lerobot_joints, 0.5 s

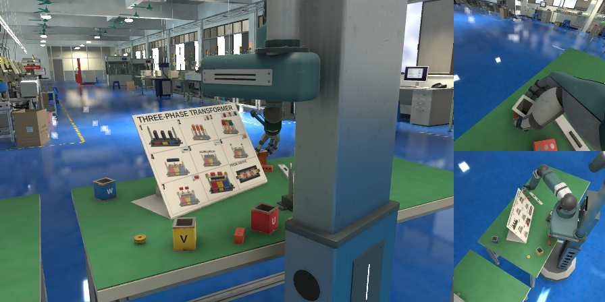R joints 47 81 76 -18 53, 537 -451 61, 51 16 -85, 6 -99 -15, 50, tips 16 12 125, 21 78 126, 5 76 126. Torso joints 860. Base. Camera -461 671 416, 72 -66 -23, -68 -73 -1
{"j1.pos": 46.5, "j2.pos": 81.0, "j3.pos": 76.5, "j4.pos": -17.7, "j5.pos": 52.7, "grip.pos": 52, "thumb_x.pos": 15.6, "thumb_y.pos": 12.0, "thumb_z.pos": 124.8, "index_x.pos": 21.2, "index_y.pos": 77.5, "index_z.pos": 125.7, "middle_x.pos": 4.5, "middle_y.pos": 76.0, "middle_z.pos": 125.8, "t1.pos": 860.0, "forward.pos": 0.0, "left.pos": 0.0, "turn_left.pos": 0.0}

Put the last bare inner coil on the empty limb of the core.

{"j1.pos": 46.6, "j2.pos": 81.1, "j3.pos": 76.3, "j4.pos": -17.7, "j5.pos": 52.7, "grip.pos": 24, "thumb_x.pos": 15.6, "thumb_y.pos": 18.5, "thumb_z.pos": 124.8, "index_x.pos": 21.2, "index_y.pos": 66.0, "index_z.pos": 125.7, "middle_x.pos": 4.6, "middle_y.pos": 64.5, "middle_z.pos": 125.8, "t1.pos": 860.0, "forward.pos": -0.1, "left.pos": 0.0, "turn_left.pos": 0.0}
